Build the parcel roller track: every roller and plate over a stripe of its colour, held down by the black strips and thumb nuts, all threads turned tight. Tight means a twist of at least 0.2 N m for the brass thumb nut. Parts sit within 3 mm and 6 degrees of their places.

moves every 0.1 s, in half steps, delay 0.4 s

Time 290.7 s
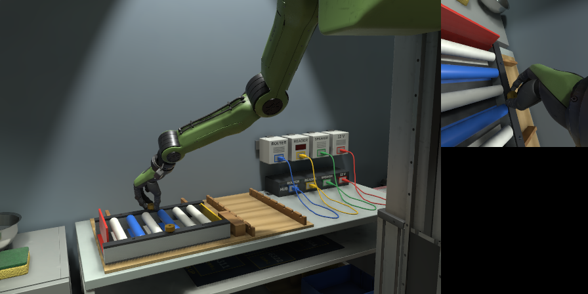C509 R445581517512595529408500539017t520534625i523570626m504562624r490540566e527500487

hold
R490498492495512502500
R490498492492522504500
R489498494492524506500
R491498495491524507500
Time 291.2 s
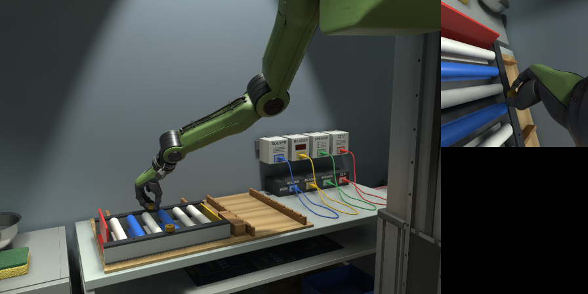C509 R446581517513595529408500539016t523536624i523571626m504562624r490540566e528500487

R493498495491526507500t501526488
R495498496491526507500t497525488
R494498498491526507500t496526488
R494498498493526508500t495526488
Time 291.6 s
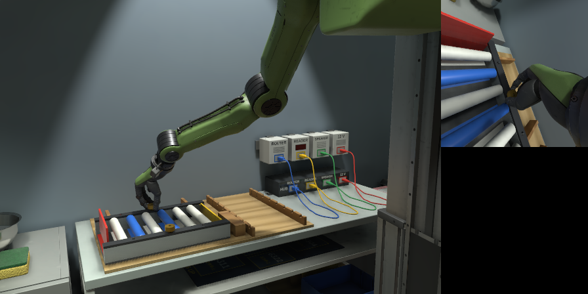C509 R446581517514596523415500552013t528538624i523569626m504563624r490540566e526500486

R496498501493526508500i498488497
R496498501493526508500m501488495
R497498501493526508500
R499498502493526508500
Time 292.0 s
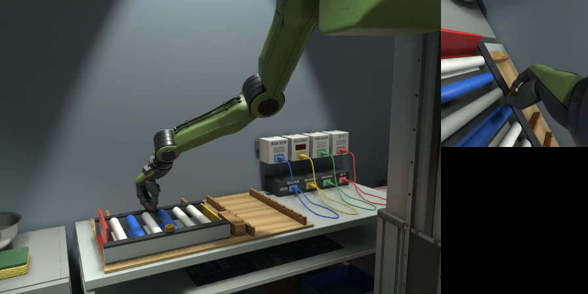C509 R446581516513598514426500567013t524537624i524568626m504563624r490540566e524501486

R499498502494526511500
R501498503494526511500
R501498503493524513500
R503498503493524513500
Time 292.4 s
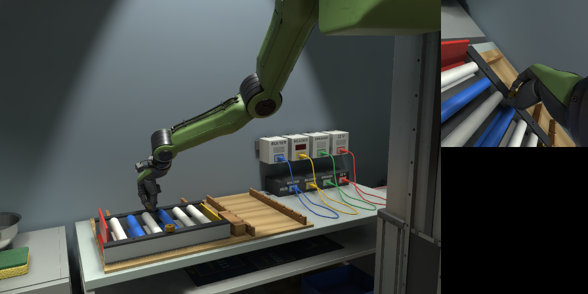C509 R445581516510599508437500578014t520536624i524567626m504564624r490540566e523501485

R503496503493524513500
R504498506495522513500
R504498506497514509500
Rt510528487
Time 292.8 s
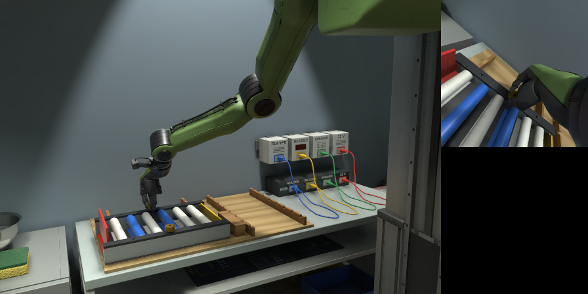C509 R445581516503600502452500588015t517536624i524567625m504565624r490540566e523501485

Rt513527488
Rt515527487
hold
hold
